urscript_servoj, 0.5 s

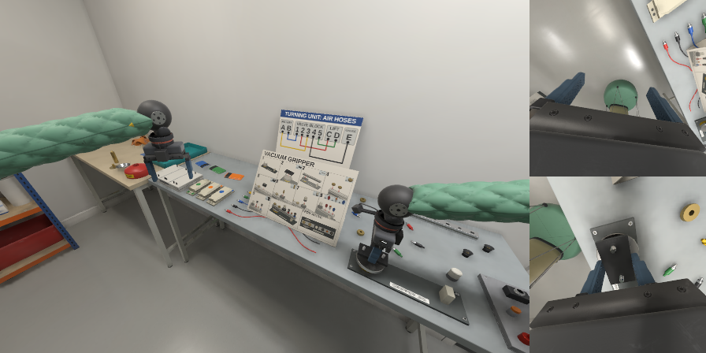R joints -12 104 -3 140 88 -70 3, 462 -425 74, 0 0 -100, 74 -67 0, 47. L joints 99 49 -86 107 -82 98 -121, 743 218 260, 0 0 -100, 0 -100 0, 110. Torso joints 638. Base. Camera 150 -17 573, 86 -14 -50, -16 -99 0
servoj([-0.2073, 1.8225, -0.0463, 2.4413, 1.5316, -1.2133, 0.0597]) # right
rq_move(146) # right
servoj([1.7215, 0.8504, -1.5061, 1.8708, -1.4267, 1.7090, -2.1081]) # left
rq_move(0) # left
set_torso([0.638])
set_base([0.000, 0.000, 0.0000])

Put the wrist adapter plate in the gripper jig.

servoj([-0.2248, 1.8180, -0.0443, 2.4395, 1.5158, -1.2070, 0.0629]) # right
rq_move(169) # right
set_base([0.000, 0.000, 0.0004])
